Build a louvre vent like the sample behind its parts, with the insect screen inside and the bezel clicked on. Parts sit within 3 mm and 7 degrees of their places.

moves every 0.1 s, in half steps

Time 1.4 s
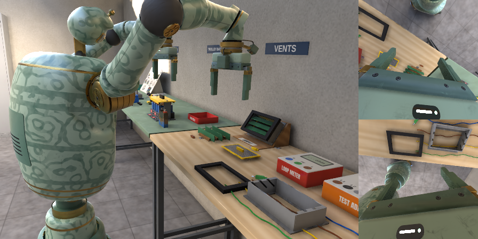C513 R538530465500600500566500425110e490478410 L484525546500600500434500575109e422480583

hold
B500499497
L498500500 B502498491
B504496481
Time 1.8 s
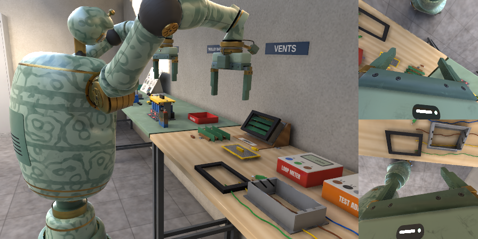C513 R538530462500600500565500424110e490478409 L485525545501600500435500576109e423480582

R500500498 B506493471
B507490461
B508488452
B510486444
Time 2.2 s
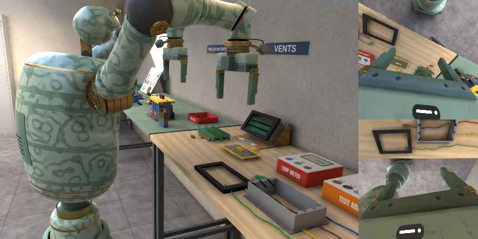C513 R539530444500600500556500417110e485478399 L496525533500600500445500583109e438480578

B511485437
B512483431
B513481425
B514480421
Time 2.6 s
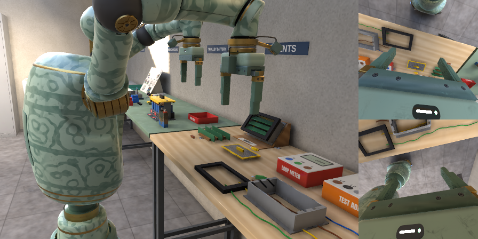C513 R535530414500600500537500407110e474478381 L512525509500600500463500593109e463480566

B514480418
B514479416
B514479416
L498498500 B515479416
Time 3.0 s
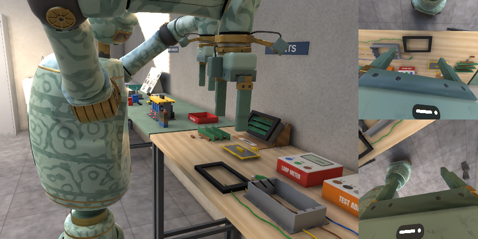C513 R523530380500600500514500401110e456478363 L523525478500600500486500599109e489480546

B515479417
B514480421
B513481425
B512483429
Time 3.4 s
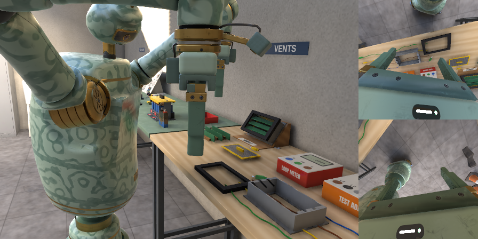C513 R505530352500600500491500400110e435478350 L527525447500600500509500600109e509480520

B511484435
B510486443
B509488452
B507491460
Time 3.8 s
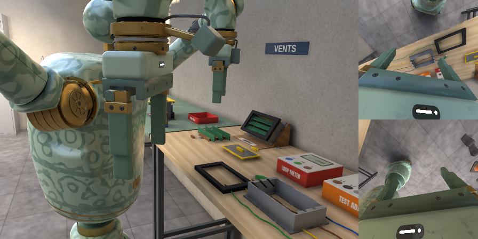C513 R488530335500600500475500403110e417478344 L525525425500600500525500597109e520480499

B505493469
B504495479
B502497490
hold
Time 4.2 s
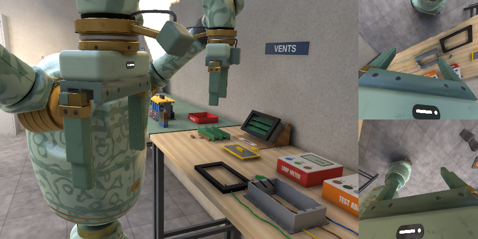C513 R482530330500600500470500405110e410478343 L524525418500600500530500595109e523480490

hold
hold
hold
hold
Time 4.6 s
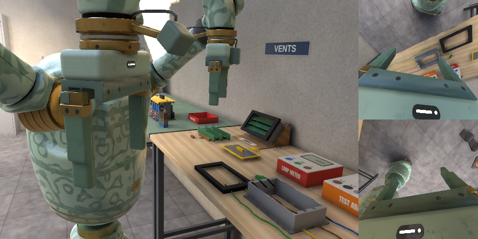C513 R482530330500600500470500404110e411478343 L524525419500600500530500595109e523480490

L506508520500490500497
L512518541500480500492
L520526559500472500500
L522530570500466500494
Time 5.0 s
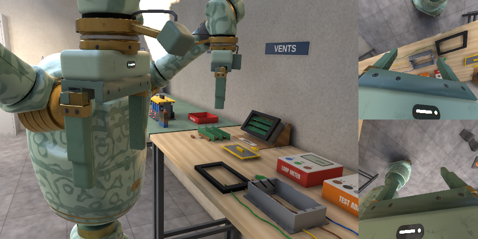C513 R482530330500600500470500404110e411478343 L527529428501600500515500599095e527481498

L525534577500462500500
L524534579500462500495
L524534579502462500500
L525534577502462502495
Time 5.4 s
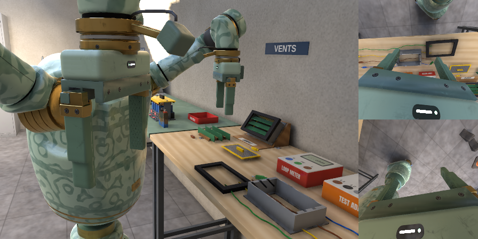C513 R482530330500600500470500404110e411478343 L532536444501600500487500599085e532485514

L525536577502462502500
L525534577500462500494
L525534577500462498500
L525534577502462500495
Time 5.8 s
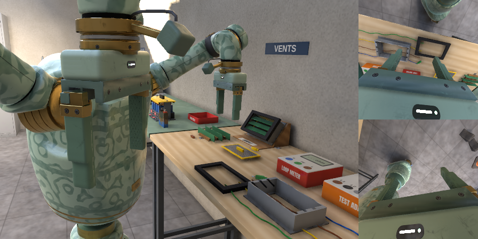C513 R482530330500600500470500404110e411478343 L538544460501600499460501592074e534490530

L525534577502462500500
L525536577502462500495
L525534577500462500500
L525534577500462500494
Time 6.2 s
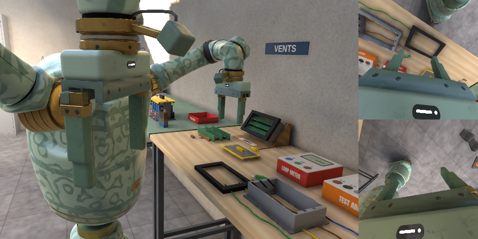C513 R482530330500600500470500404110e411478343 L543551476500600499436501577063e532496545

L525534577502462500500
L525536577502462500495
L525536577502462500500
L525534577500462500494
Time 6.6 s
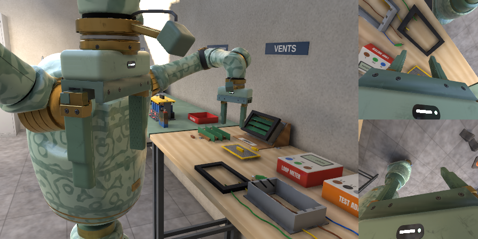C513 R482530330500600500470500404110e411478343 L548559492500600500418500557052e527503559

L525534577502462498500
L525534577502462498495
L525534577502462500500
L527534577500462500495
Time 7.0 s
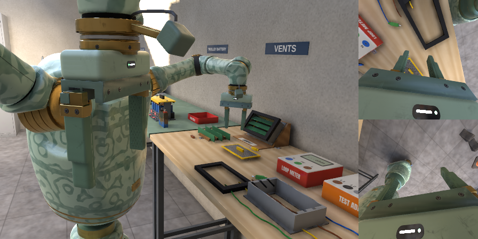C513 R482530330500600500470500404110e411478343 L553567508500600500405500531042e520511570

L527534577500462498500
L527536577502462498495
L525534575502462500500
L525536575500462500495
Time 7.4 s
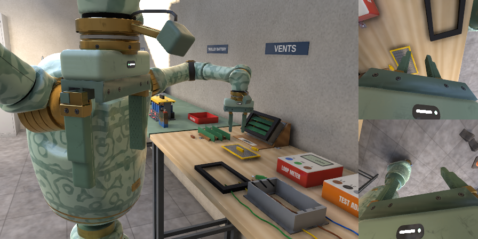C513 R482530330500600500470500404110e411478343 L559574524500600500400500504032e512518578

L525538575500462498500
L527540577502462498500
L525544575502462500500
L526550573500462500500
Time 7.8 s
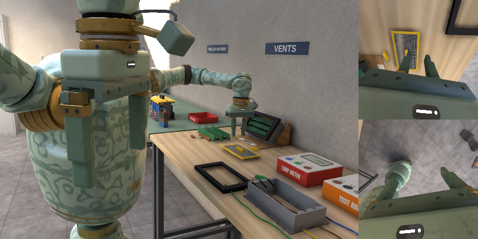C513 R482530330500600500470500404110e411478343 L564583540499600500403499476032e507523582

L520546561500468498500
L515534546502478498500
L507518524502488498500
L502506509500496500500
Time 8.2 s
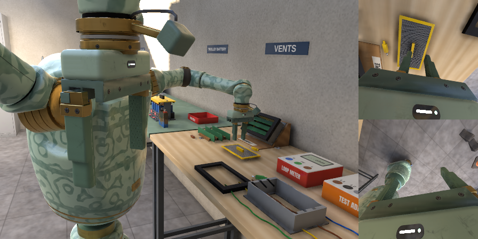C513 R482530330500600500470500404110e411478343 L567590548500600500407500463032e505525584

hold
hold
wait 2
L498498498
hold
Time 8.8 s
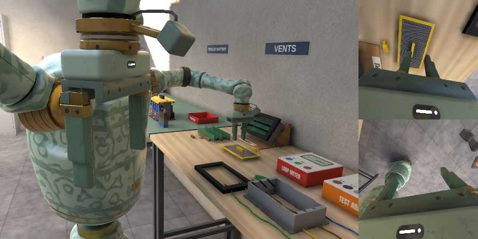C513 R482530330500600500470500404110e411478343 L567590548500600500407500463032e505525584

L500498498
hold
L500498500
hold
L503510507
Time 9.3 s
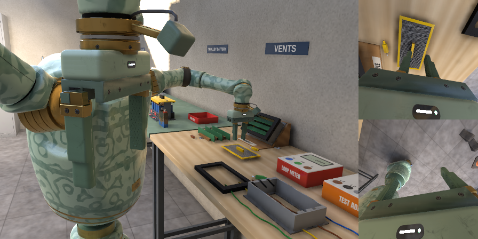C513 R482530330500600500470500404110e411478343 L567589548500600500407500463032e505525583

L511528517
L516542522500498500500
L514548519e511500494
L508546512e509500494
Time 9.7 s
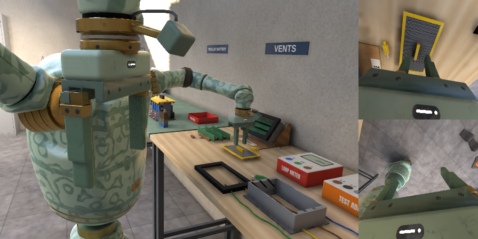C513 R482530330500600500470500404110e411478343 L570597551499600500407499462032e507526582

L503540505500500498500e507502495
L498530502
hold
hold
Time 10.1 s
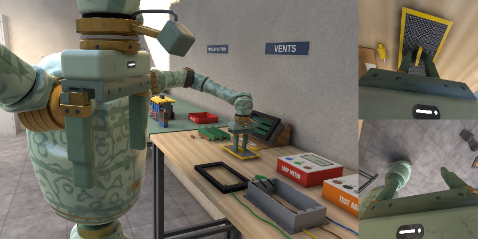C513 R482530330500600500470500404110e411478343 L570603552500600500407500462032e508526582

L500498500
L500498500500500500467
hold
hold
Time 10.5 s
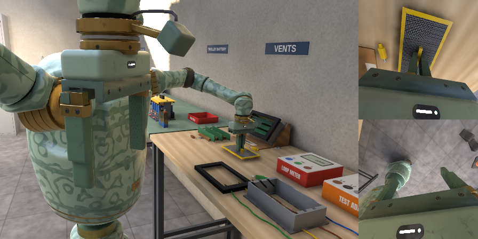C513 R482530330500600500470500404110e411478343 L570603552500600500407500462006e508526582

hold
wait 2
L500472500
L501442496
L504418482
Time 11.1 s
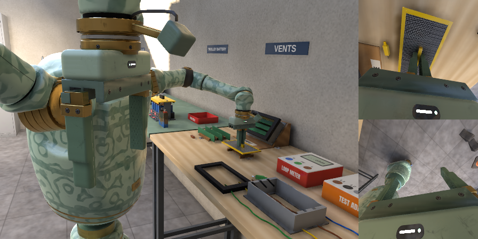C513 R482530330500600500470500404110e411478343 L570596551500600500408500462006e507525582

L506414460
L513436429
L518466404
L521488392e566472446
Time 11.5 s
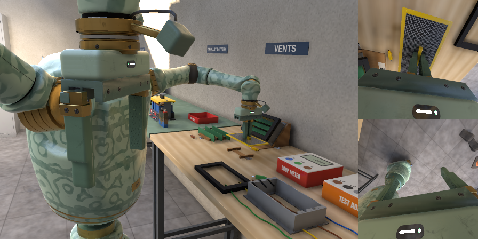C513 R482530330500600500470500404110e411478343 L573584536500600500407500462006e513521578

L521496390e561474443
L521498388
L519500388
L521498388
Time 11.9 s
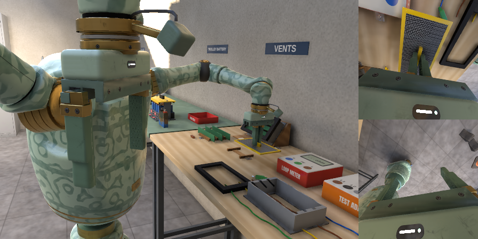C513 R482530330500600500470500404110e411478343 L578584512500600501407500462006e526517565

L521498388
L521498388
L521498388
L521498388
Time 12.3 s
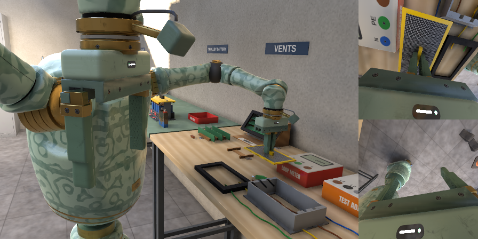C513 R482530330500600500470500404110e411478343 L583584489499600500407500462006e537516547

L521498390
L523496388500502498500
L523496388
L523496388
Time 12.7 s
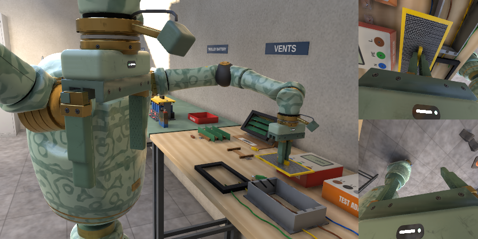C513 R482530330500600500470500404110e411478343 L587583466499600501407500463006e543517525

L523498390498500498500
L523498390
L522496394
L518496412
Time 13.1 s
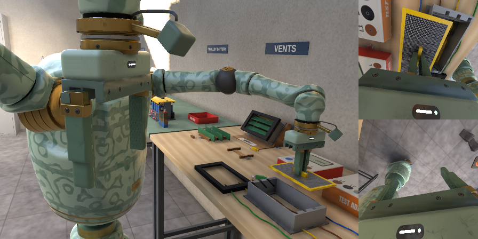C513 R482530330500600500470500404110e411478343 L592583443499600500407499463006e542521498

L515496436
L509498467
L504498489
hold
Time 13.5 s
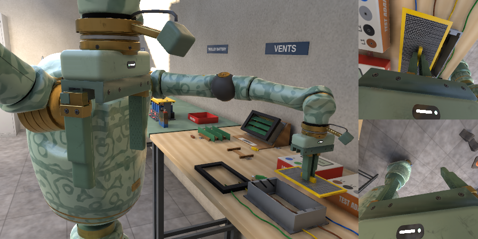C513 R482530330500600500470500404110e411478343 L593583437500600500407500463006e537525483

hold
L477508503
L450516504
L431522506
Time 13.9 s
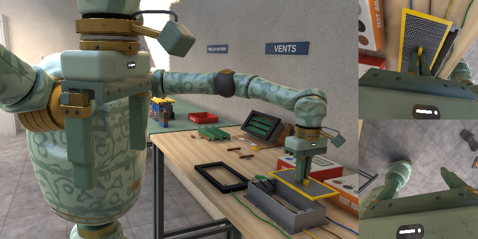C513 R482530330500600500470500404110e411478343 L587585437501600500407501463006e540523490

L427524505
L444528503500498502500
L467534501
L487536501
